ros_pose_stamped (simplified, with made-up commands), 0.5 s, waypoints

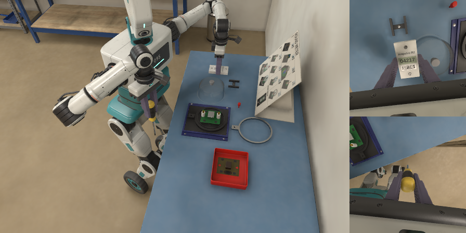R 320 -270 288, 0 0 -100, -11 -99 0, 29. L 328 290 119, 0 1 -100, 39 -92 -1, 53. Base. Camera 829 -788 1057, -40 53 -75, 82 56 -5
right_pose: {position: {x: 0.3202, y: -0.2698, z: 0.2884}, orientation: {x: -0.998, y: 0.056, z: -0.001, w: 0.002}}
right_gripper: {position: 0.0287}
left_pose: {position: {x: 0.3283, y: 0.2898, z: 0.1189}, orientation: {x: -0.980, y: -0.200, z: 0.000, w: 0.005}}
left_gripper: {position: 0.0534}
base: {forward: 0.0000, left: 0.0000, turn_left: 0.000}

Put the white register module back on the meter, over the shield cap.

right_pose: {position: {x: 0.3202, y: -0.2698, z: 0.2886}, orientation: {x: -0.998, y: 0.056, z: -0.001, w: 0.003}}
right_gripper: {position: 0.0000}
left_pose: {position: {x: 0.3979, y: 0.1127, z: 0.1195}, orientation: {x: -0.980, y: -0.199, z: -0.001, w: 0.000}}
left_gripper: {position: 0.0434}
